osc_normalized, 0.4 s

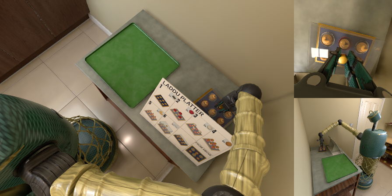R 765 -591 87, 1 0 -100, -29 -96 -1, 23. Base. Camera 327 -379 930, 25 15 -96, 63 -78 4

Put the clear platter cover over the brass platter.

[0.000, 0.002, -0.033, 0.000, 0.000, 0.000, 0.76, 0.000, 0.000, 0.000]
